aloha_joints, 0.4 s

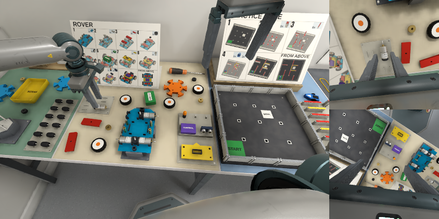R joints 125 59 -97 126 -62 98 -112, 433 -294 327, 0 0 -100, 0 100 0, 128. L joints 94 30 -106 95 -88 76 -46, 632 148 57, 0 0 -100, -94 34 0, 40. Torso joints 652. Base. Camera 127 -21 584, 57 -16 -80, -27 -96 0
[1.643, 0.525, -1.856, 1.657, -1.532, 1.318, -0.803, 0.31, 2.188, 1.024, -1.696, 2.192, -1.076, 1.712, -1.958, 1.00, 0.652, 0.000, 0.000, 0.000]

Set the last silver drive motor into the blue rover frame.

[1.593, 0.525, -1.869, 1.647, -1.577, 1.273, -0.801, 0.31, 2.188, 1.024, -1.696, 2.192, -1.076, 1.712, -1.958, 1.00, 0.652, 0.000, 0.000, 0.000]
